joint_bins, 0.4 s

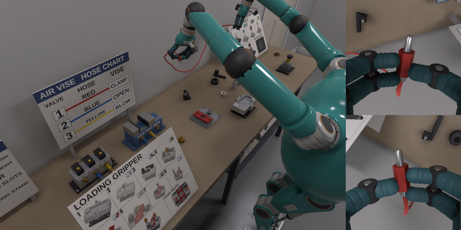R joints 113 62 -59 47 -102 101 69, 654 -396 331, 30 -7 -95, -46 86 -21, 6, tips 0 -13 129, 12 11 130, -12 9 131. L joints 141 48 -109 56 -60 80 98, 652 165 362, 35 -3 -94, 37 92 11, 6, tips 0 13 128, 12 -11 130, -12 -10 130. Torso joints 448. Base. Camera 71 923 884, 47 -57 -67, -78 -63 -1

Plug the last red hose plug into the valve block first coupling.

167 104 118 73 112 126 59 0 128 128 128 128 128 128 128 128 128 140 124 137 103 118 143 67 0 128 128 128 128 128 128 128 128 128 128 128 128 128
